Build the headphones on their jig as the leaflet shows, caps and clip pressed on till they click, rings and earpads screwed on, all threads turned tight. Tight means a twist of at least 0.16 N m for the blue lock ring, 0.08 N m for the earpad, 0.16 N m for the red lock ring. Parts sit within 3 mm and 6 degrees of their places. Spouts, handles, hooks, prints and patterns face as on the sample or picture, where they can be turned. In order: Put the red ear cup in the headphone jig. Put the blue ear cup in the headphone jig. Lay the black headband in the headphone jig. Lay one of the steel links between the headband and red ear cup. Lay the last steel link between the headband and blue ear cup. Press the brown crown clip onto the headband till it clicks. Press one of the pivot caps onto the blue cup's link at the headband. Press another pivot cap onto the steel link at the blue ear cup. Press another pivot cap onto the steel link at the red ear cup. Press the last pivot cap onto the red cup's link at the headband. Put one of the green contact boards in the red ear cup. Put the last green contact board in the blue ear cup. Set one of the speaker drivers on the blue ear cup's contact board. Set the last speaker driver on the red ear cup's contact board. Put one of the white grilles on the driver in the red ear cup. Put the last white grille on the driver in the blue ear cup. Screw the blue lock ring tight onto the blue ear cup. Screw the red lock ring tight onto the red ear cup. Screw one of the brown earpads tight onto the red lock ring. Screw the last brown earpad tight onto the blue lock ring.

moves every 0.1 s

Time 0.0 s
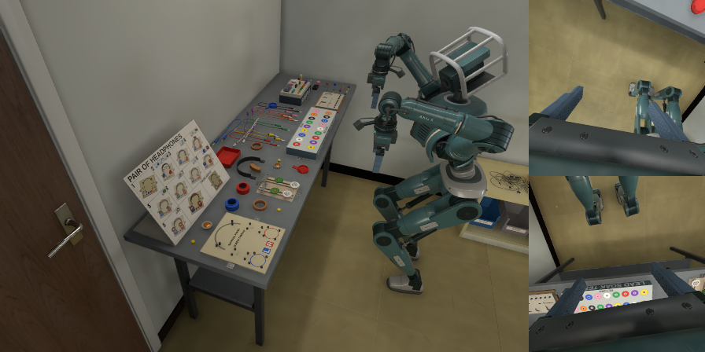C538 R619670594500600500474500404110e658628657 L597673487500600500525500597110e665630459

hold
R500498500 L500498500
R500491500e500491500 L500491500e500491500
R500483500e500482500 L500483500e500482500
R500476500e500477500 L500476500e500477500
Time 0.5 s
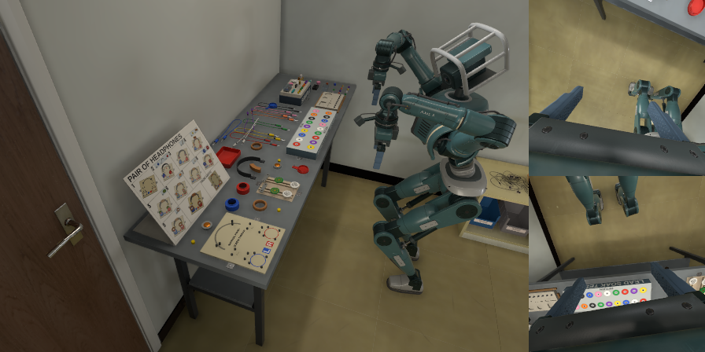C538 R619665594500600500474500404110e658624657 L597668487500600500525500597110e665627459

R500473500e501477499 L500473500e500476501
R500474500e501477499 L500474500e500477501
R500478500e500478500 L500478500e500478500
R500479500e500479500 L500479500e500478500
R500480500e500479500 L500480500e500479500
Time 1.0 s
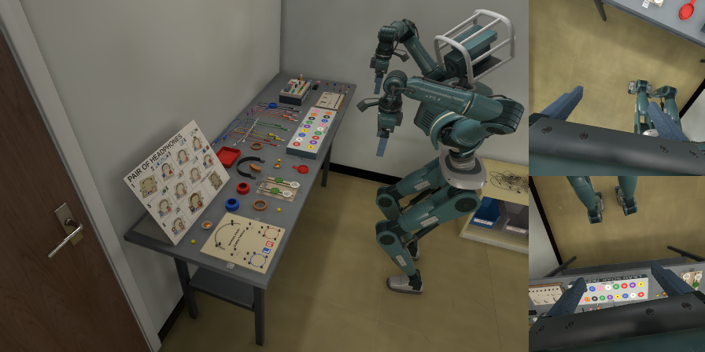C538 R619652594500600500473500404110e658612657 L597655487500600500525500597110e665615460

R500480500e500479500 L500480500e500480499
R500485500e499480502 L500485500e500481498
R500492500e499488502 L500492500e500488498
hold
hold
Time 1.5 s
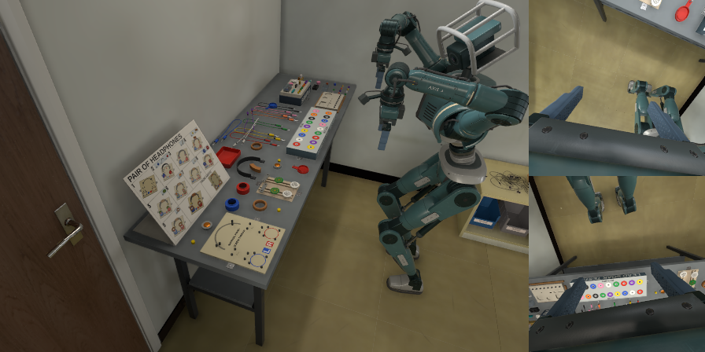C538 R619648594500600500474500404110e658605657 L597650487500600500525500597110e664608459

hold
hold
hold
L500500500 B505501503
B514503509
B525505517
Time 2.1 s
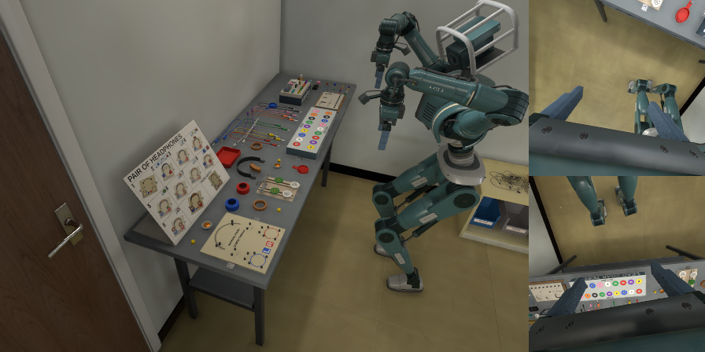C538 R617647593500600500475500403110e655605657 L596650486500600500524500597110e663608459

B536508523
B546511529
B553513535
B559514540
B564515542
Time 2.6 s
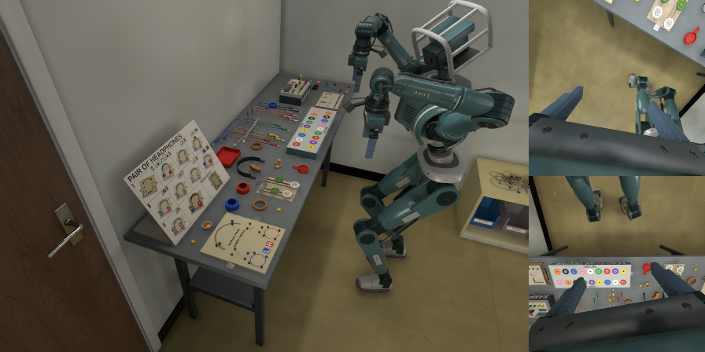C538 R590647584500600500485500401110e621605651 L580650475500600500513500599110e651608455

B567516544
B568517545
B567517544
B563515541
B558514538
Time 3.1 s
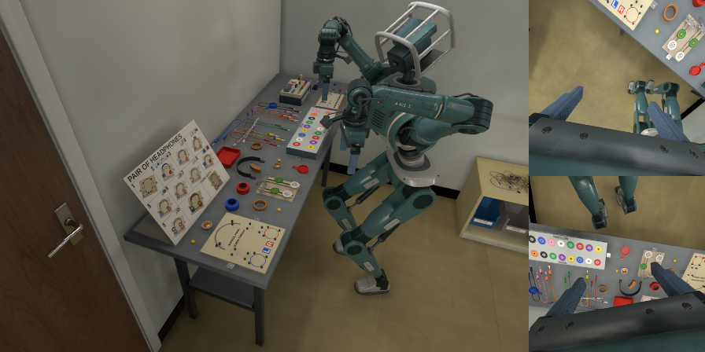C538 R553647565501600500501500400110e573605636 L561650455500600500497500600110e634608447

B552512535
B545510530
B535508523
B525506516
B514503509
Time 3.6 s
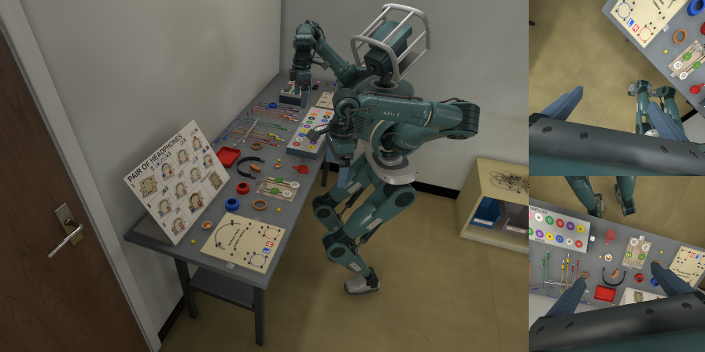C538 R532647550501600500511500401110e545605623 L551650442500600500487500599110e624608441

hold
hold
hold
hold
hold
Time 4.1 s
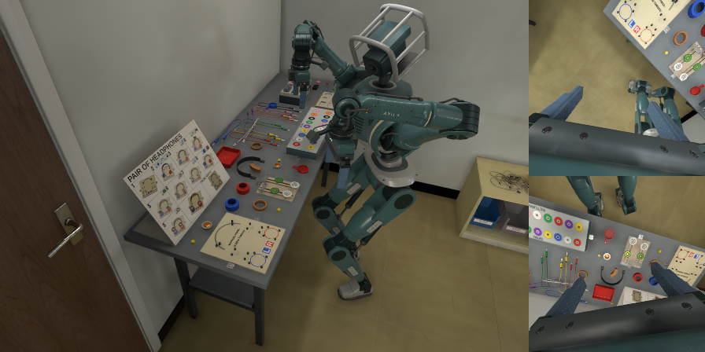C538 R531647549500600500512500401110e544605622 L550650441500600500487500599110e624608441

R498500513
R496500529
R493500545
R492500555e509510548
R492499561e513512552
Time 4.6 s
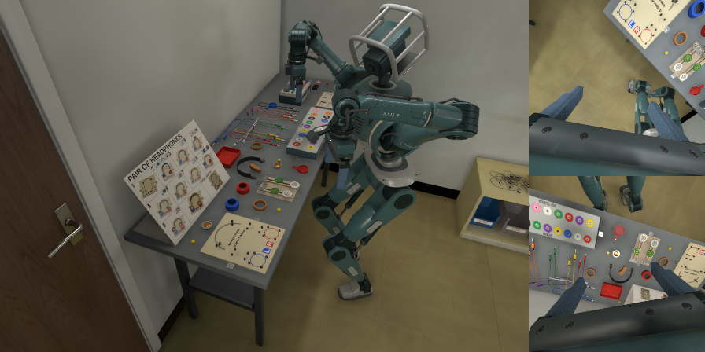C538 R529647566500600500512500401110e545608637 L550650441500600500487500599110e624608441

R492499563e516516552
R491499565e517520549
R490500565e519522546
R490500565e521522542
R490500564501500501500e527518538
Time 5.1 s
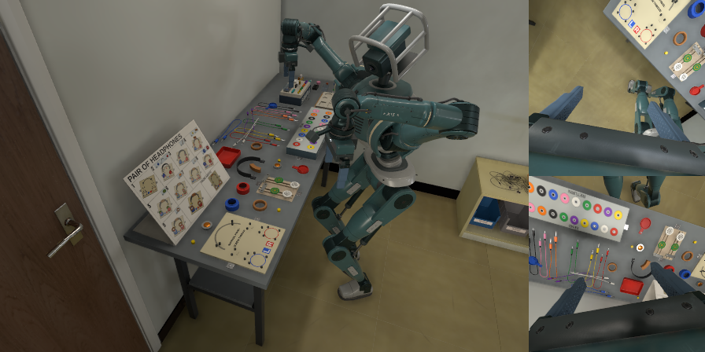C538 R524647599501600499512499401110e554618663 L550650441500600500487500599110e624608441

R492500560e529512530
R493499554e526510524
R493499544e518510517
R494499533
R497499518
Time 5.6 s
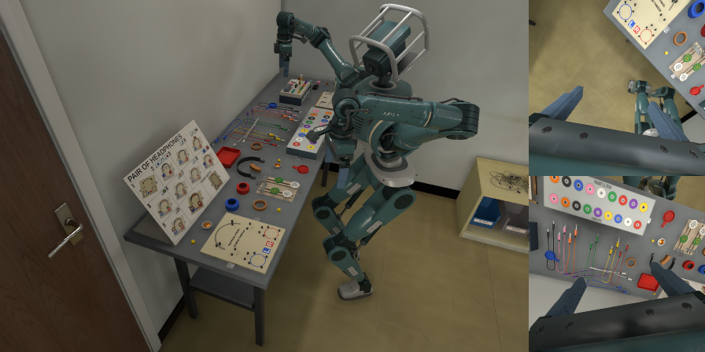C538 R520647625500600499512499401110e566625675 L550650441500600500487500599110e624608441

R499499506
hold
hold
hold
L501501500
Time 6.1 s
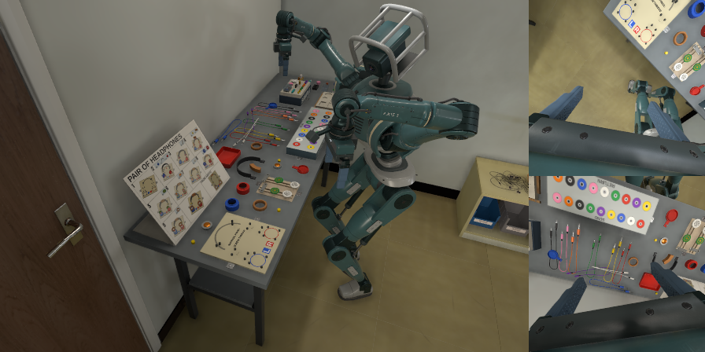C538 R520647626500600500512500401110e566625676 L550650441500600500487500599110e624608441

L502503499501499500500
L503507497502499500500
L504511496504498499500
L506515495505498499500
L507519495506498498500e505520486
